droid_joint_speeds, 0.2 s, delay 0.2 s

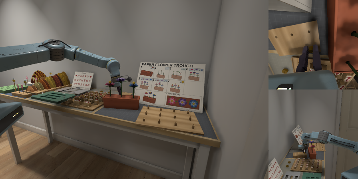R joints -46 75 -61 66 -102 -68 33, 716 218 840, 23 -10 -97, -41 -91 0, 13. Torso joints 508. Camera 538 -556 1084, 33 91 -26, 94 -34 2

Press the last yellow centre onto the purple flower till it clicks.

[0.03, -0.28, 0.04, 0.08, -0.02, -0.08, -0.74, 1.00, 0.000]
